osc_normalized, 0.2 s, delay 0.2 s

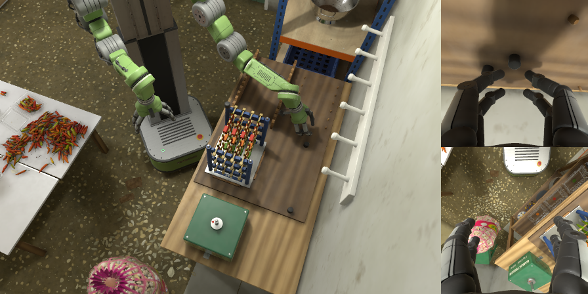R 441 -126 255, 0 0 -100, 0 100 0, 126, tips 18 -74 147, 18 74 147, -18 74 147, -18 -74 147. L 619 507 64, 32 39 -86, -76 65 1, 33, tips 18 24 147, 18 -24 147, -18 -24 147, -18 24 146. Base. Camera 1180 -143 1373, -42 17 -89, 38 92 -1

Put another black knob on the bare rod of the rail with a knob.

[0.000, 0.000, 0.000, 0.000, 0.000, 0.000, -1.00, 0.000, 0.000, 0.000, 0.000, 0.000, 0.000, 0.000, 0.000, 0.000, 0.000, 0.000, 0.000, 0.000, 0.002, -0.051, 0.000, 0.000, 0.000, 0.49, 0.000, 0.000, 0.000, 0.000, 0.000, 0.000, 0.000, 0.000, 0.000, 0.000, 0.000, 0.000, 0.000, 0.000, 0.000]
